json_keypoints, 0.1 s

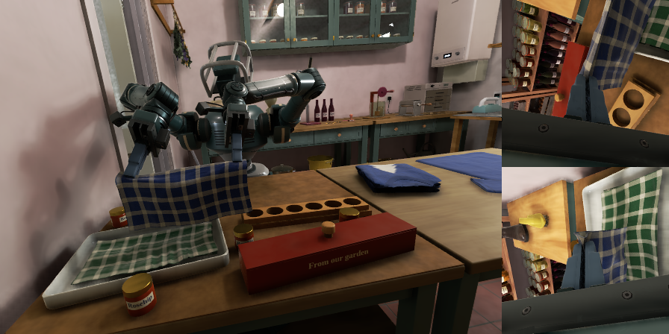R 695 -165 992, 69 -17 -70, -72 -29 -63, 3. L 644 46 991, 74 1 -68, -66 -22 -72, 2. Base. Camera 1139 89 1105, -97 -3 -26, 0 100 -8
{"right": {"points": [611.6, -144.8, 1076.3, 702.7, -161.7, 999.2, 686.6, -168.4, 985.0]}, "left": {"points": [555.6, 44.7, 1072.5, 636.7, 43.5, 983.3, 651.4, 48.4, 999.4]}, "base": [0.0, 0.0, 0.000]}

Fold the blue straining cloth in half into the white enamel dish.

{"right": {"points": [649.7, -178.9, 1065.6, 745.1, -196.3, 993.9, 728.2, -204.1, 977.5]}, "left": {"points": [589.5, 10.9, 1060.4, 675.6, 11.5, 976.1, 689.6, 16.8, 993.6]}}
